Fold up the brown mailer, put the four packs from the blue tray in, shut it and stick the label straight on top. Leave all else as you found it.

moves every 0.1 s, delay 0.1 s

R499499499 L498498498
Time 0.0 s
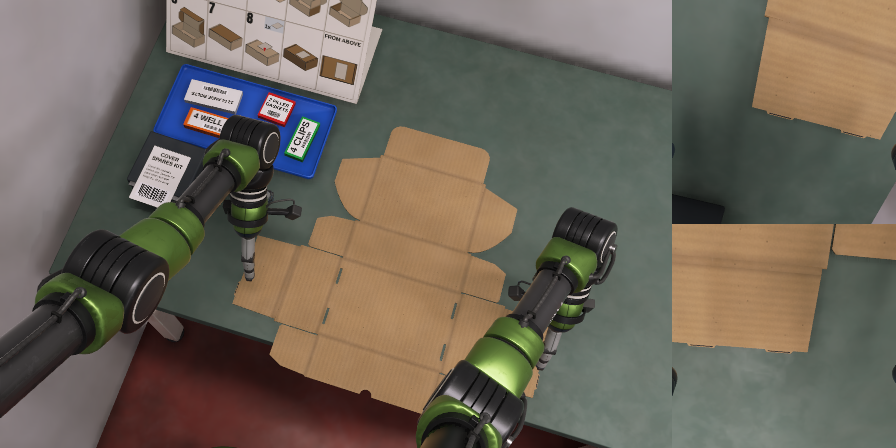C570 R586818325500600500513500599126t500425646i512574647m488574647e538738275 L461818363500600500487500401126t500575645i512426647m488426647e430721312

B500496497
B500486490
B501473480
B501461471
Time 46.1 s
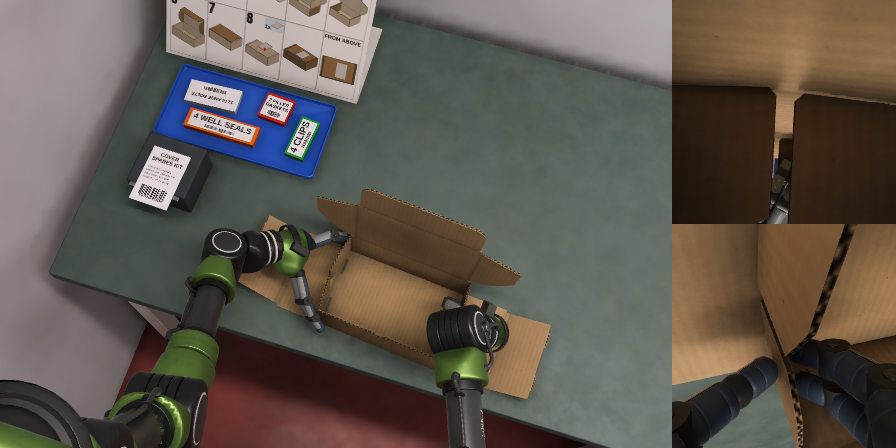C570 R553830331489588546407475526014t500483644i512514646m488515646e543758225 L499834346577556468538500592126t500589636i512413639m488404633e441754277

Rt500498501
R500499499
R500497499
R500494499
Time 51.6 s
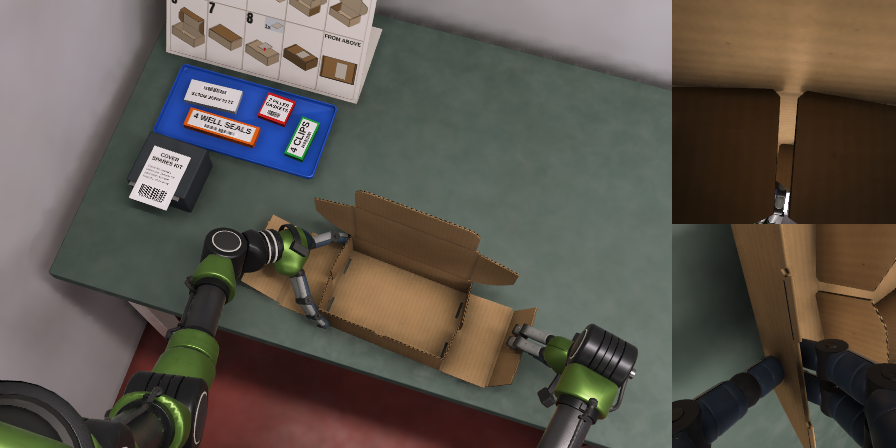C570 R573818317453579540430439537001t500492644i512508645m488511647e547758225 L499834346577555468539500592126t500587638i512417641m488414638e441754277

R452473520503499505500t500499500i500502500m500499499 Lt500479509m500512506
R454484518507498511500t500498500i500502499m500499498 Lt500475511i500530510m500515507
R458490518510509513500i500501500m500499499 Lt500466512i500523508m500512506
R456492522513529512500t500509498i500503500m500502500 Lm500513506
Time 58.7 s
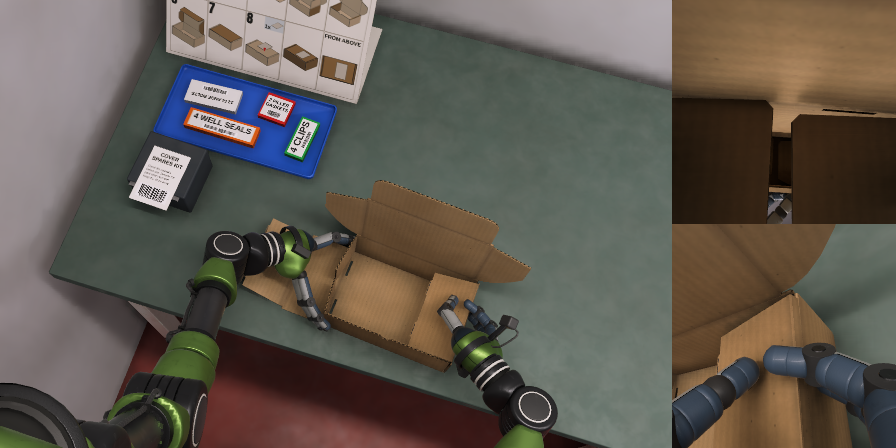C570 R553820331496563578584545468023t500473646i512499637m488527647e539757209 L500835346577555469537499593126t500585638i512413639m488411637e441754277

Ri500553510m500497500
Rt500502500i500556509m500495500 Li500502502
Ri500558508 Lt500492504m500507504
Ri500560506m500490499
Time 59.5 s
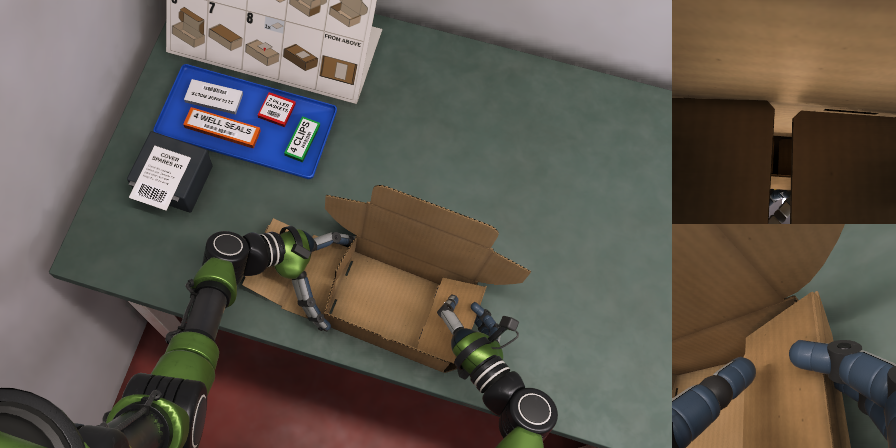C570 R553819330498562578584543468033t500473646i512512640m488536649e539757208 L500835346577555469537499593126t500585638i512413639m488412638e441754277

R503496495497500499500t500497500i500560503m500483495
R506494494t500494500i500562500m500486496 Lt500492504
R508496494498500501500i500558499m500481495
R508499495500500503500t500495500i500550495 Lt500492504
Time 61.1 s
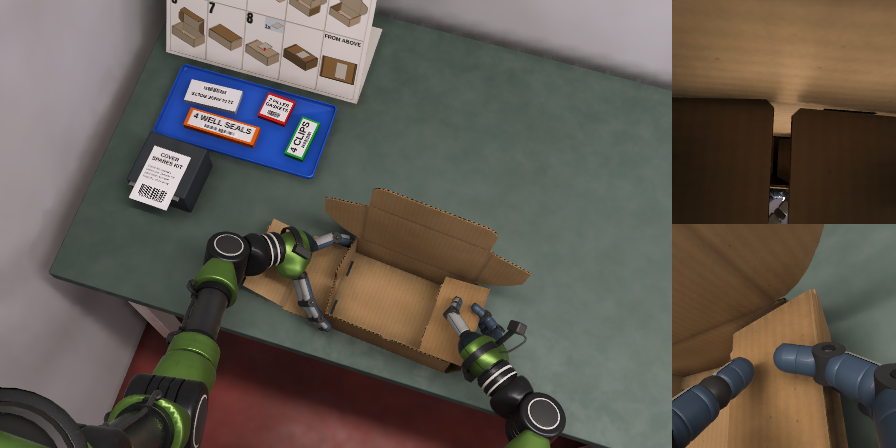C570 R555820329495560579582548469026t500473646i512501637m488533647e539757210 L500835346577555469537499593126t500584639i512413639m488411638e441754277

Ri500543512m500481497
Ri500549512m500480497
Ri500555510m500479496
R495518498499499503500i500559509m500478496 Lm500507503
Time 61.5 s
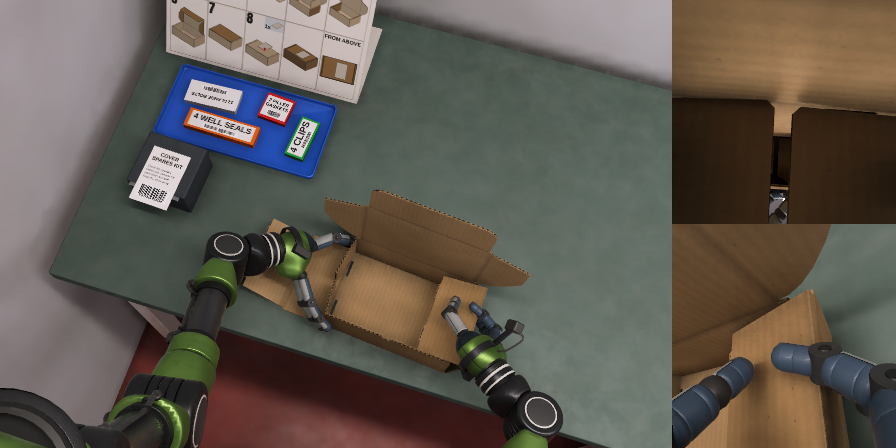C570 R555820329495561579583547469027t500473646i512503639m488533648e539757209 L500835346577555469537499593126t500584639i512413639m488412638e441754277

Ri500562507m500476495
R495519499i500565505m500474494 Lm500507503
Ri500565503m500472493
Ri500564503m500470492 Lt500494503
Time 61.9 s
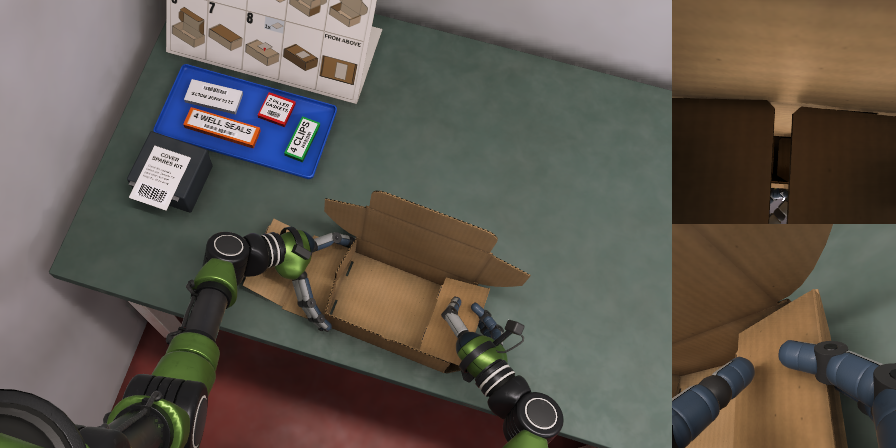C570 R555819329496561580583546469031t500473646i512508641m488536649e539757209 L500834346577555470537499593126t500584639i512413639m488412638e441754277

Rm500468491
Rm500465490 Li500501500
Rm500463489
R495515499498500504500t500493500i500566499m500468490
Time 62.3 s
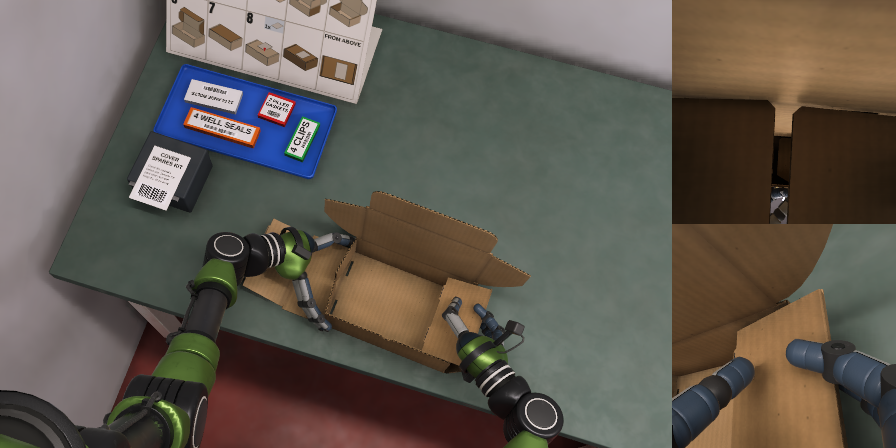C570 R555819329497561579583546469033t500473646i512510642m488537649e539757209 L500834346577556470537499593126t500585638i512414639m488413638e441754277

R501501496496500499500i500567499m500468489 Lm500505503
R507491494495500496500i500565499m500466488
R512489493495500495500t500489499i500570495m500472490 Lt500494504
R515490492496500495500t500494500i500562496m500467489
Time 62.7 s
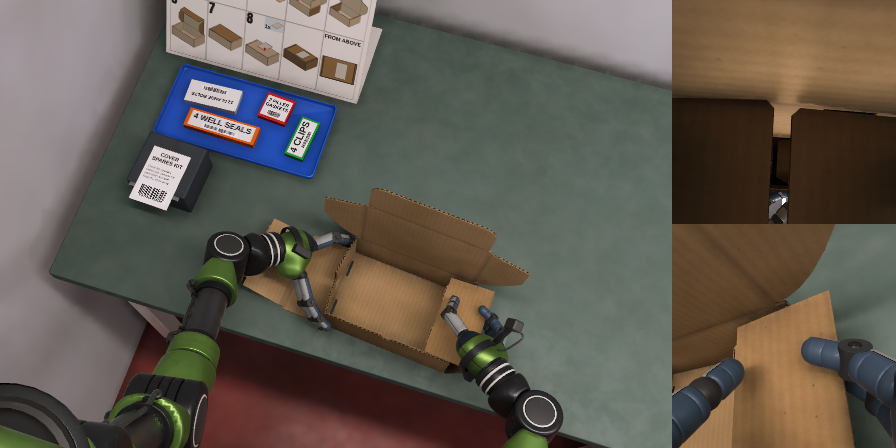C570 R557817328499564577586540467053t500465646i512532645m488538648e538757206 L500835346577555469537499593126t500584639i512413638m488411637e441755277

R514496492497500495500t500488500i500557490m500477492 Li500501501
R512500493t500494500i500489502m500497497
R508507494500500500500t500487500i500477506m500510502 Lt500495502
R505515497502500504500t500492500i500472507m500525506
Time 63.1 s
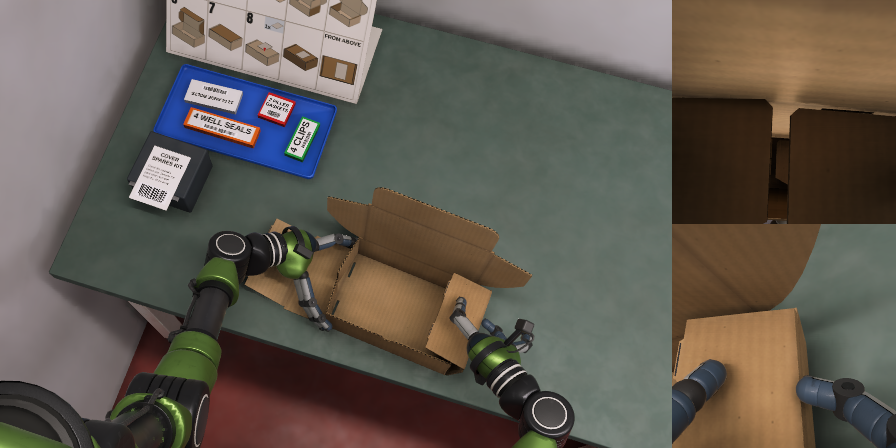C570 R561817326502566575587536466069t500454646i512565644m488516640e537757206 L501835346577556469538499593126t500584640i512413638m488411637e441755277

R503521498503500507500t500489500i500488503m500535507 Li500501501
R502522499503500508500t500494499i500494501m500527504 Lt500496502
R501517499502500506500t500495499m500517501 Lt500496501m500507504
R498510500502500506500t500503500i500495500m500501500
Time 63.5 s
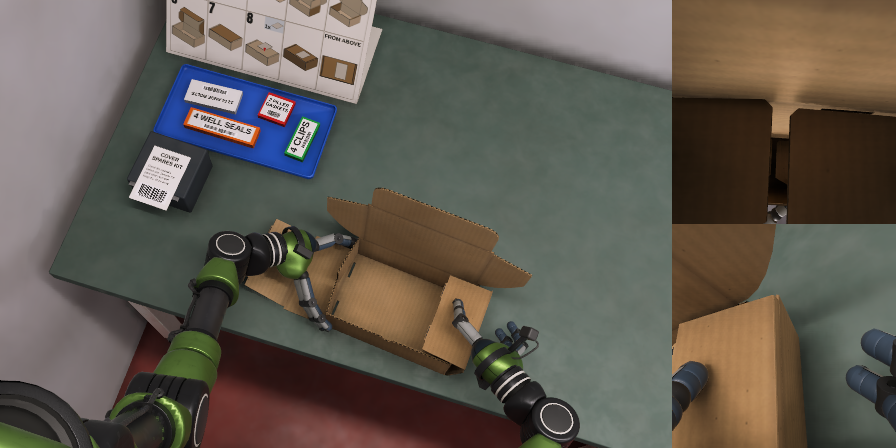C570 R562823326497564577584544468090t500444645i512553647m488549647e538758210 L501835346577556469538499593126t500584639i512413639m488411637e441754277

R494505501503500507500t500506500i500495500m500497500
R490502502504500509500t500513500i500489500m500495500
R487501504504500510500t500513500i500495500m500495500 Lt500497502
R487500504504500510500t500498500i500490500m500489500
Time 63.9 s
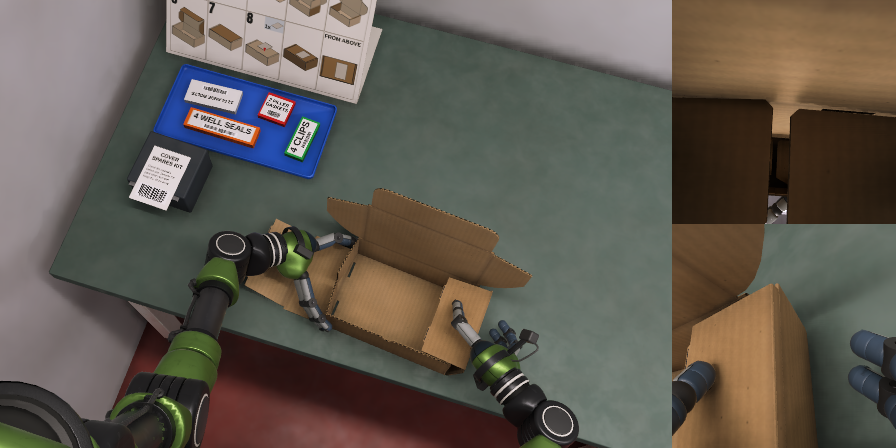C570 R559825327491560579579553469073t500454645i512544647m488545647e540758212 L501835346577556469538499593126t500584639i512413639m488411637e441754277

R487500504503500508500t500501500i500499500m500498500
R489500504t500504500i500497500m500498500 Lm500508504
R490501503501500501500
R492502502500500499500t500508500i500496500m500497500
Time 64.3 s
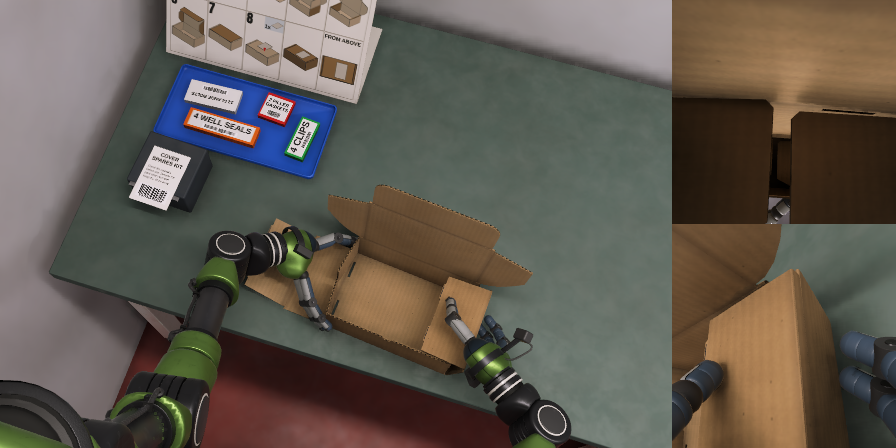C570 R555825328487557581575559471066t500457645i512541647m488541647e540758213 L501835346577556469538499593126t500585639i512413639m488412638e441754277

R494502501499500497500t500507500i500495500m500496500 Lt500496502
R497502500499500497500t500506500i500495500m500495500
Rt500505500i500495500m500494500
Rt500505499i500495499m500493499 Lm500507504
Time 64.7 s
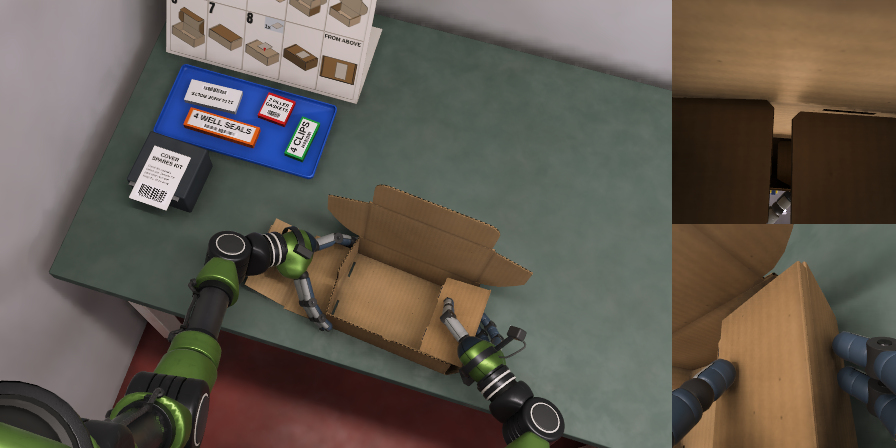C570 R554825329489558580577556470057t500463645i512536647m488539647e540758213 L501835346577555469538499593126t500585638i512413639m488412638e441754277

Rt500505499m500493499
Rt500506499i500496499m500492499
Rt500506500i500496500m500491500
Rt500507499i500495500m500490499
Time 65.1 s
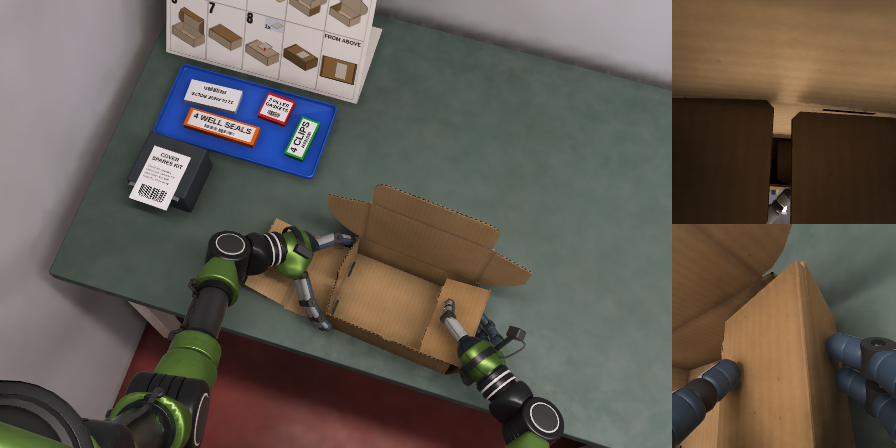C570 R554825329489558580577556470051t500466645i512532646m488537646e540758213 L501835346577555469538499593126t500585638i512413639m488412637e441754277

R499499500500500500500t500507499i500494500m500488499 Lt500495502m500507504
Rt500508499i500493499m500487498
Rt500507499m500488498
R497496499500501501500t500502500i500498500m500496500
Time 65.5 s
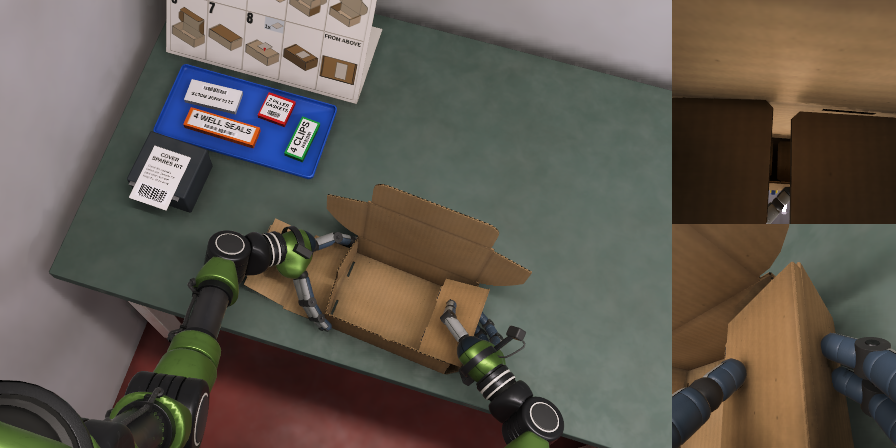C570 R554825329489559580577556470046t500469645i512530646m488535647e540758213 L501835346577555469538499593126t500585638i512413639m488411637e441754277

R495493498501501502500t500499500i500501500m500501500 Lm500508504
R493491499501501503500t500498500i500502500m500502500
R492490500t500496500i500503500m500502500
R492491501501501502500t500496500i500503500m500502500
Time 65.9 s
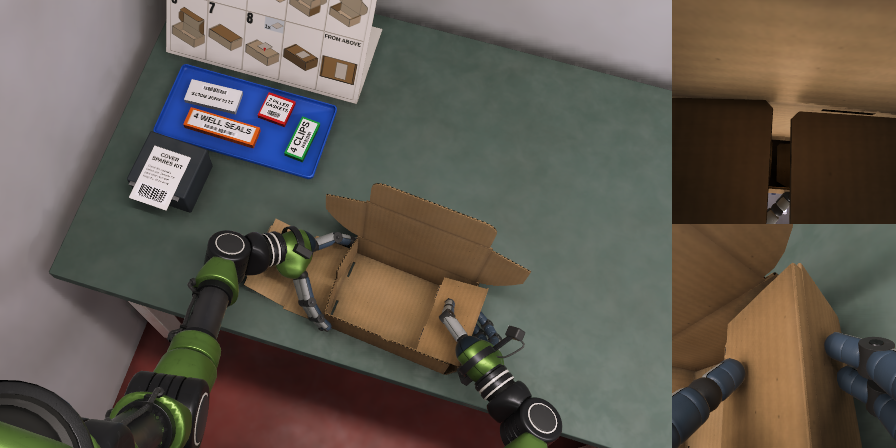C570 R552823329488558581576558470053t500466645i512533647m488541647e540758211 L501835346577555469538499592126t500584638i512413639m488411637e441754277

R493493501t500492500i500508500m500504500
R494495501t500488500i500512500m500506499
R496497501t500487500i500509500m500505499
Rt500489500m500503499 Lm500508504
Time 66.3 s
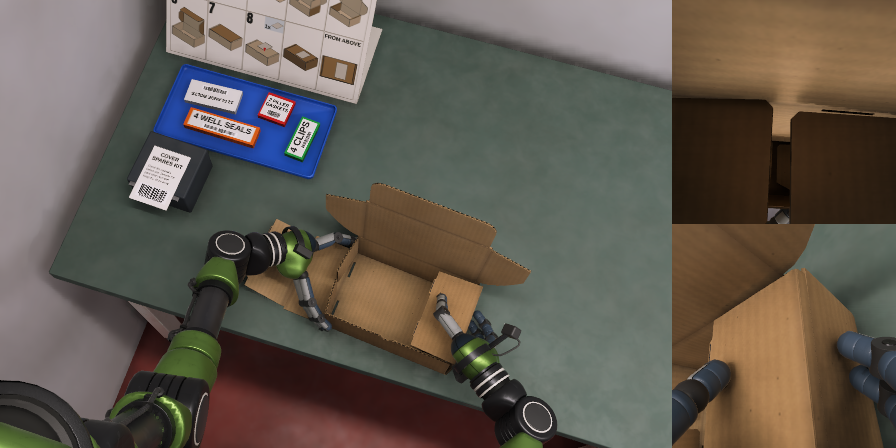C570 R550821330488557581575559469074t500455645i512543647m488550646e539758210 L501835346577555469538499592126t500584638i512413639m488411637e441754277

R499499500t500498501
Ri500499500m500500501 Lt500496503i500502500
Rt500509500i500495500m500494501
Rt500516499i500489500m500487501
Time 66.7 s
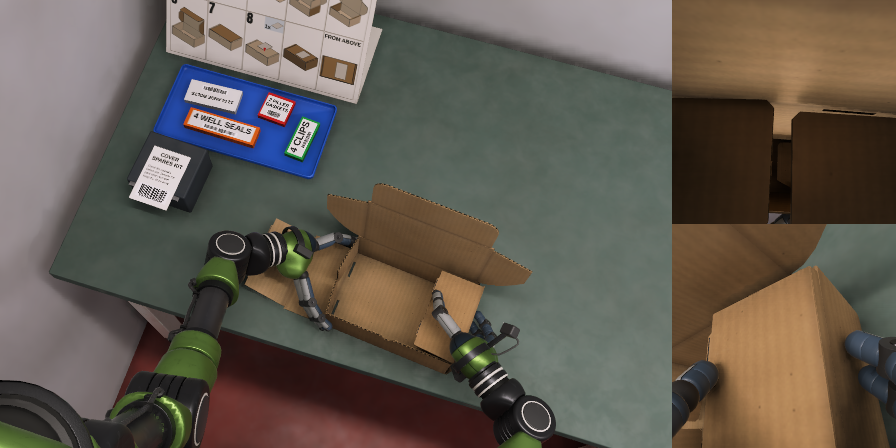C570 R550821330488557581575559469077t500453646i512543647m488552646e540758210 L501835346577555469538500593126t500585639i512414639m488412638e441754277

Rt500522497i500484498m500480499 Lm500507504
Rt500514498i500489498m500485499
Rt500509499i500490499m500485499 Li500500501
Rt500502501
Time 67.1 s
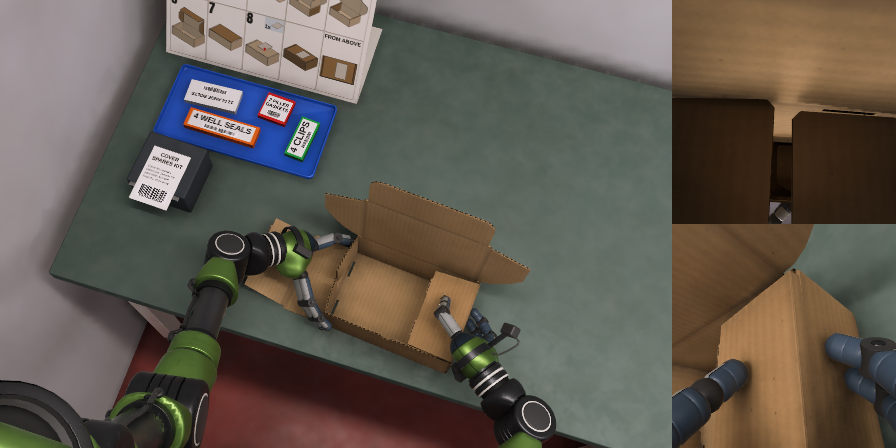C570 R550821330489557581575558469049t500471644i512531645m488543646e539758210 L501835346577555469538499593126t500585639i512413638m488412637e441754277

Rt500499501i500496501m500490500
Rt500497501i500499500m500492500
R498500499500499500500t500499500m500495500 Lt500494502
R498503500500499499500t500501500m500498500
